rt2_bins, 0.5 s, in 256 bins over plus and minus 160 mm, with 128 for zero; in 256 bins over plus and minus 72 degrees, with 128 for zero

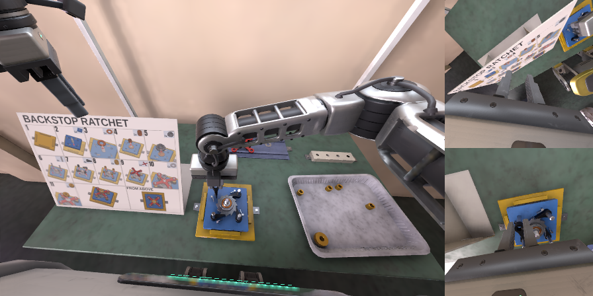R 316 39 90, 0 0 -100, 5 -100 0, 18. L 345 304 331, 0 0 -100, -73 -68 0, 30. Base. Head 4 50. Camera 117 5 498, 64 4 -77, 7 -100 0

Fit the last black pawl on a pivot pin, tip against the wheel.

0 128 128 125 128 128 126 254 128 128 128 128 128 128 186 128 128 128 128 128
